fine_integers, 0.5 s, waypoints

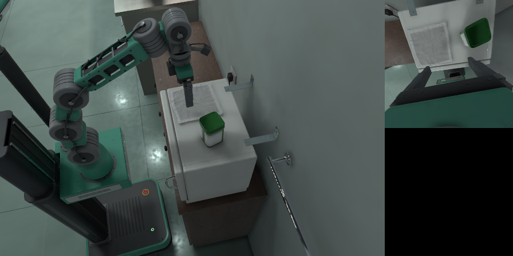R 481 -12 1313, 2 0 -100, 1 -100 0, 110. Camera 367 -656 2020, 11 56 -82, 96 -27 -5
48135,-1235,131336,31405,231,248,11000

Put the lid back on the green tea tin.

47100,-14606,129240,27923,3969,6721,11000
